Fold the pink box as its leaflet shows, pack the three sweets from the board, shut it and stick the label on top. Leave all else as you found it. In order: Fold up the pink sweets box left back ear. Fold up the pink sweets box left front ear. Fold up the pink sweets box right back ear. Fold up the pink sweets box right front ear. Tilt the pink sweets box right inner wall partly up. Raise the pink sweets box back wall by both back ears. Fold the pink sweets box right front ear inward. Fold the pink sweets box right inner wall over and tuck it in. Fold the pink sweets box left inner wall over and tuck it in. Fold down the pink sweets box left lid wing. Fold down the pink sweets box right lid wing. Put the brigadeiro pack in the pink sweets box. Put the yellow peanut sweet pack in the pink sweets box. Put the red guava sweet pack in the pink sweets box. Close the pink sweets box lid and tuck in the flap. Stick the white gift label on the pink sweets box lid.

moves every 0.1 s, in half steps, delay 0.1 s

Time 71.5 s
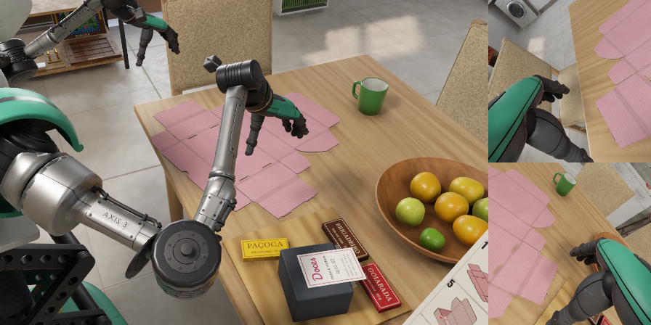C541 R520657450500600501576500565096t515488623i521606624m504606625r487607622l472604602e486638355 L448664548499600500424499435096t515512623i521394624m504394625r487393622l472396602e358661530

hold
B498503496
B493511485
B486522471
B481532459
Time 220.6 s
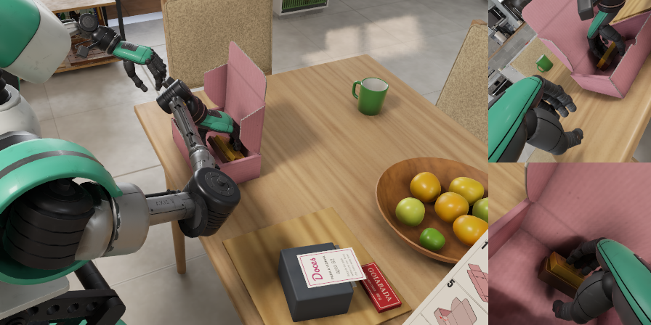C541 R491699495504600502590495543059t515513624i521586625m504589626r487582621l473583609e490654400 L443682537531595495406531516026t515474624i521433625m504432626r487432622l473430609e336643501

Ri499490500m501488500r500496500
Ri499491500m501488500
Ri499491500m501488500
Rm501488499r500501500
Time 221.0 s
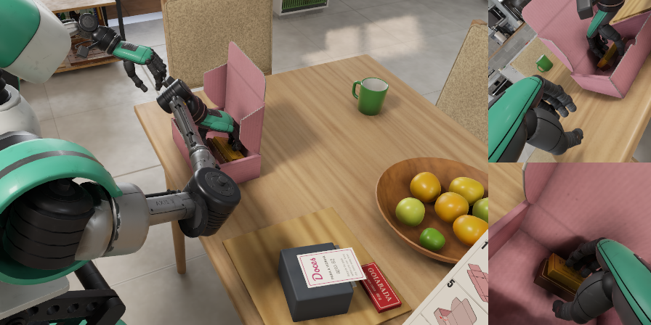C541 R491698495505600502590495543055t515513624i521581626m504585625r488579621l473583609e490654400 L443682536531595495406531516026t515474624i521433625m504432626r487432622l473430609e336643501

Rm501488499r500502500
Ri499494499m501488499
hold
Ri500499500r500501500
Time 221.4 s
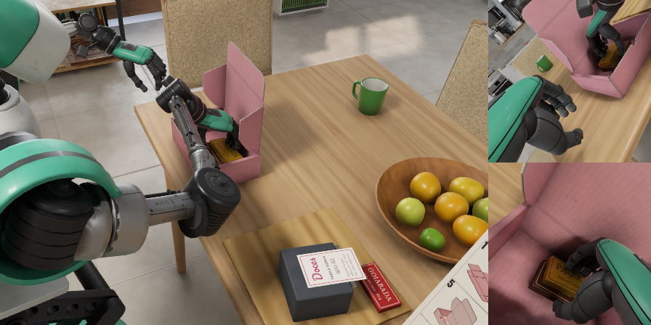C541 R491698495504600503590495543046t515513624i521573624m504575624r487580621l473583609e490654400 L443681536531595495406531516026t515474624i521433625m504432626r487432622l473430609e336643501

Ri500503501m500498501
R500506497i500505501m500499501
R498464496i500507502m500501502e509480504
R495426489i500507501m500501501e519468501
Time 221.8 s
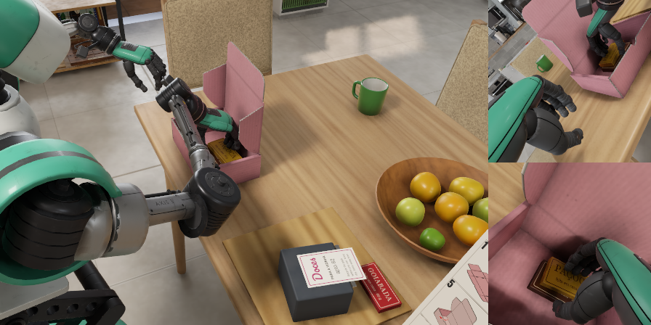C541 R490696494502600501590497543048t515513624i521577625m504575625r487581621l473583609e491653400 L443682537531595495406531516026t515474624i521433625m504432626r487432622l473430609e336643501

R487408464m500504500
R477430432m500505500
R474456405
R479476392499498502500t500497500i500503500m500506500r500503500l500503500
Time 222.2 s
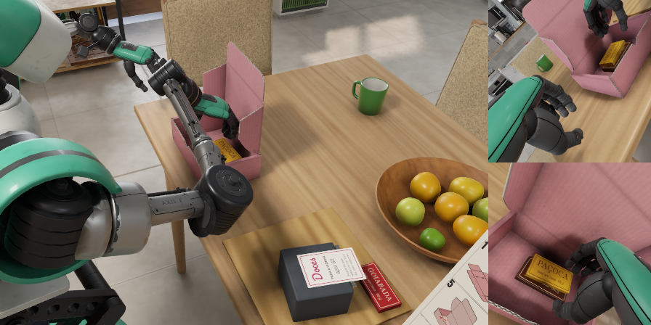C541 R487681483502600501590498543052t515513624i521581625m504580625r487581621l473583609e497651394 L443682537531595495406531516026t515474624i521433625m504432626r487432622l473430609e336643501

R491486388499490502500t500491500i500509500m500510500r500509500l500508499e543512412
R507490390497480500500t500486500i500514500m500514500r500514500l499512497e546502398
R523494389496470499500t500483500i500516500m500516500r500516500l499513495e545494375
R536494388497464498500t500484499i500516499m500517500r500514500l500512495e539486356
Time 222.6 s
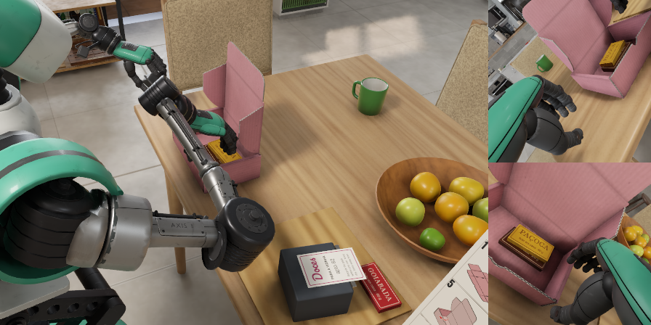C541 R487679461502600501584498554081t515499624i521595626m504595626r487595622l472596607e506652373 L443682537531595495406531516026t515474624i521433625m504432626r487432622l473430609e336643501

R548494392498460499500t500489499r500508500l500509496e529474342
R558494401498460499500t500494499i500505499r500506500e516462340
R572492416498460499500r500504500
R583490431497460498500
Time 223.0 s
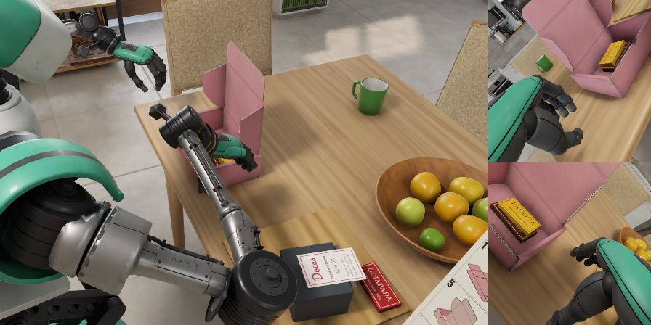C541 R499678441503600501566497575096t515488623i521606624m504606626r487606622l472604602e510645342 L443682537531595495406531516026t515474624i521433625m504432626r487432622l473430609e336643501

R594488444497458498500
R601486454498460499500
R608484462500460500500
R613482465500462500500
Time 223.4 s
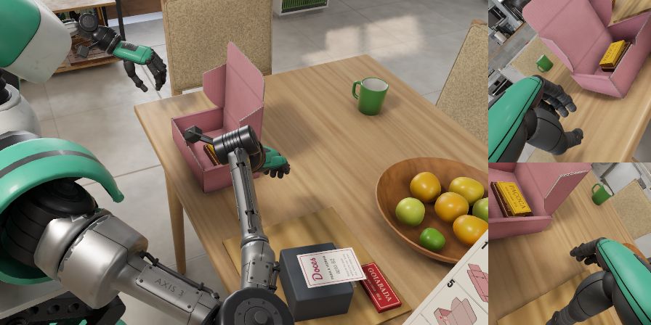C541 R519675431504600501541498591096t515488623i521606624m504606626r487607622l472604602e507635323 L443682537531595495406531516026t515474624i521433625m504432626r487432622l473430609e336643501

R615482466500462497500
R611488461500460497500
R606492455500460497500
R598494445500460497500
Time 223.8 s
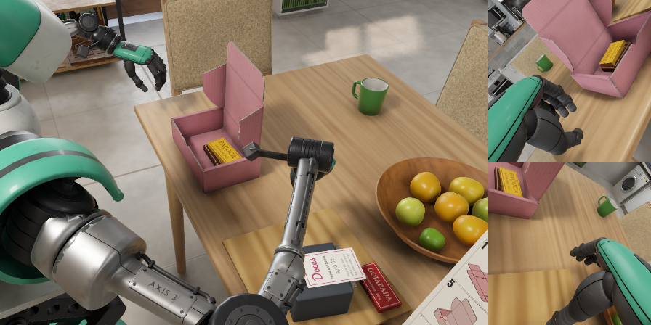C541 R542672423505600502515498599096t515488623i521606624m504606626r487607622l472604602e506633321 L443682537531595495406531516026t515474624i521433625m504432626r487432622l473430609e336643501

R591496434500460497500
R587500427500462497500
R584504420498466499500e508498516
R581508420497466498500
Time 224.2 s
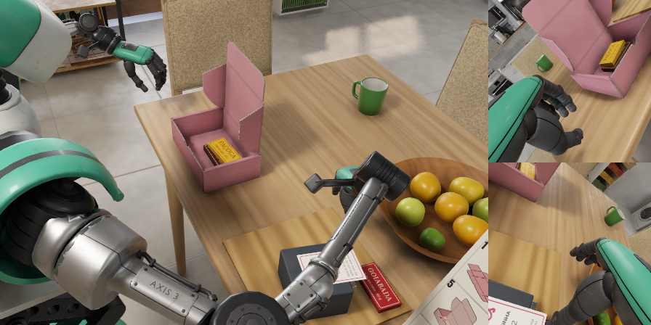C541 R560672409505600503488497599096t515488623i521606624m504606626r487607622l472604602e507633323 L443682537531595495406531516026t515474624i521433625m504432626r487432622l473430609e336643501

R577510422498464496500
R562524436500466497500
R538548461498474499500
R513560485497482498500
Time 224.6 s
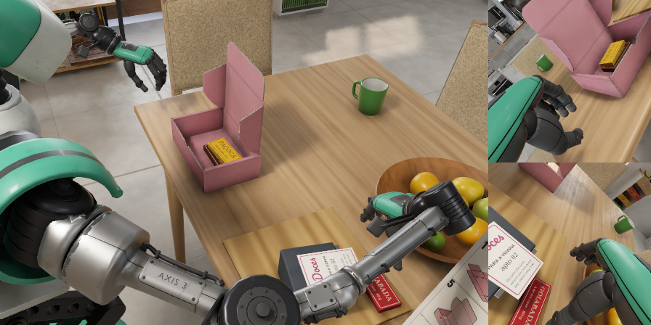C541 R573677397505600505466497594096t515488623i521606624m504606626r487607622l472604602e510635332 L443682537530595495406531516026t515474624i521433625m504432626r487432622l473430609e336643501

R502540497
R501512498
R500500500
hold
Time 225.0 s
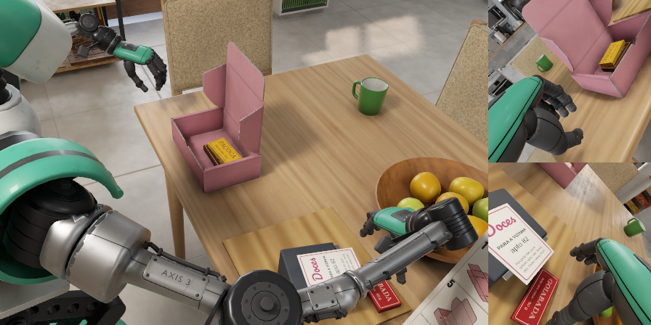C541 R573682396506600504463499593096t515488623i521606624m504606626r487607622l472604602e510636333 L443682537530595495406531516026t515474624i521433625m504432626r487432622l473430609e336643501

Ri500501500
Rt500495498i500506497m500504498r500501499
Rt499487494i500510495m500511494r500507496l499503498
Rt499481488i500521485m500514490r500514492l499509493
Rt501481486i500522484m500519486r500516490l498517486
